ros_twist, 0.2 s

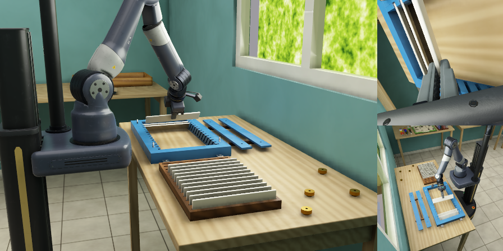R 394 268 84, 4 65 -76, 0 -76 -65, 5. Base. Camera 5 -1312 448, 27 93 -24, 96 -28 0

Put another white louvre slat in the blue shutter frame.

twist: {linear: {x: 0.005, y: 0.178, z: -0.066}, angular: {x: 0.22, y: -0.02, z: -0.03}}
gripper: {position: 0.000}
cmd_vel: {linear: {x: 0.000, y: 0.000}, angular: {z: 0.00}}
